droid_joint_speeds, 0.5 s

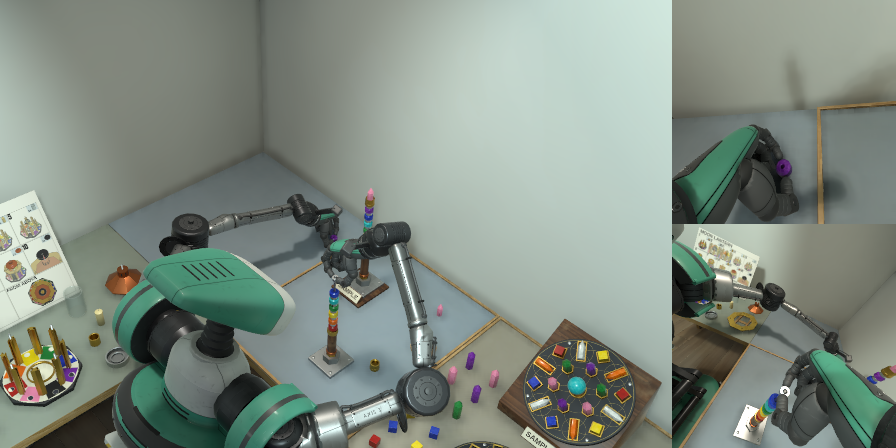R joints 112 29 -57 92 118 -91 -7, 452 2 1043, -24 2 -97, 10 100 0, 3, tips 18 34 106, 19 60 107, 7 44 67, -10 41 60, -21 40 54. L joints 103 44 -93 59 71 -46 59, 776 334 761, 14 -28 -95, -87 -49 1, 16, tips 17 -25 106, 17 -69 107, 6 -44 73, -10 -40 65, -21 -39 59. Torso joints 109. Base. Camera -437 -871 2257, 55 54 -64, 72 -69 4

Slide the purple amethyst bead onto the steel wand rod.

[0.00, 0.00, 0.00, 0.00, 0.00, 0.00, 0.00, 1.00, 0.000, 0.000, 0.000, 0.000, 0.000, 0.000, 0.000, 0.000, 0.000, 0.000, 0.000, 0.000, 0.000, 0.000, 0.000, -0.01, 0.00, 0.00, 0.00, -0.01, 0.01, 0.01, 0.84, 0.002, -0.006, 0.001, 0.000, 0.003, -0.002, 0.000, 0.000, 0.001, 0.000, 0.000, 0.001, -0.002, 0.000, 0.000, 0.000, 0.000, 0.000, 0.000]
